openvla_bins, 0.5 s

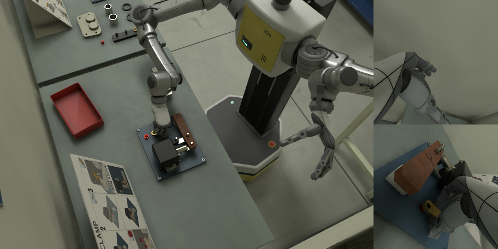R -123 30 1420, -34 58 74, 41 80 -43, 7, tips 17 34 122, 21 67 123, 7 49 67, -11 46 60. L 316 96 918, -72 69 11, -66 -72 21, 104, tips 9 10 133, 25 -112 135, 6 -113 135, -11 -113 131. Base. Camera 1282, 3 -48 -87

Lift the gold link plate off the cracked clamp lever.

128 128 128 128 128 128 33 127 121 129 127 135 130 128 128 129 128 128 129 128 128 128 128 128 128 255 128 128 128 128 128 128 128 128 128 128 128 128 128 128 128
